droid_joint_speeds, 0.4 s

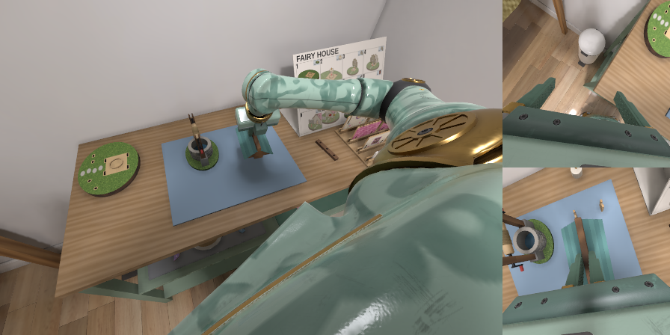R joints 40 67 -44 123 81 -108 -69, 439 -367 158, 35 -20 -92, -49 -87 0, 11. L joints 31 62 -30 121 79 -98 71, 469 337 170, 45 0 -89, 0 -100 0, 110. Torso joints 365. Base. Camera 110 -50 592, 43 -40 -81, -68 -73 0

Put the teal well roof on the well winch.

[0.70, -0.70, -0.15, -0.54, 0.38, -0.66, 0.09, 1.00, 0.00, 0.00, 0.00, 0.00, 0.00, 0.00, 0.00, 0.00, 0.000, 0.000, 0.000, 0.000]
